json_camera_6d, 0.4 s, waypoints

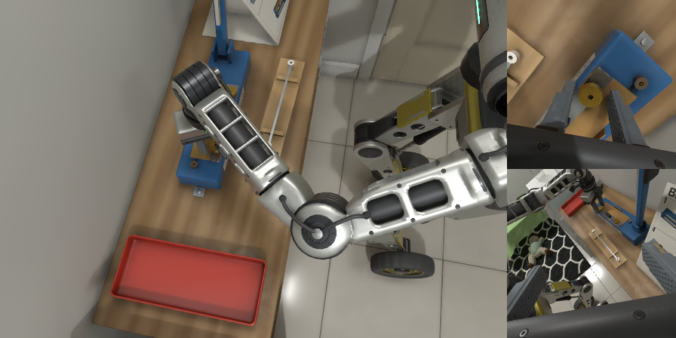R 166 -560 700, -38 90 22, -75 -44 49, 110. L -77 -49 864, 6 39 92, -97 25 -4, 38. Base. Camera 847, -6 -38 -92
{"right": {"position": [0.166, -0.560, 0.700], "rotation": [-0.532, -0.023, -0.846, -0.755, -0.439, 0.487], "gripper": 0.110}, "left": {"position": [-0.077, -0.049, 0.864], "rotation": [0.249, 0.886, -0.390, -0.967, 0.252, -0.044], "gripper": 0.038}, "base": [0.000, 0.000, 0.000]}

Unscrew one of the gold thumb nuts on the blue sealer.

{"right": {"position": [0.166, -0.560, 0.700], "rotation": [-0.532, -0.023, -0.846, -0.755, -0.439, 0.487], "gripper": 0.110}, "left": {"position": [-0.077, -0.049, 0.864], "rotation": [-0.062, 0.922, -0.383, -0.996, -0.035, 0.078], "gripper": 0.038}, "base": [0.000, 0.000, 0.000]}
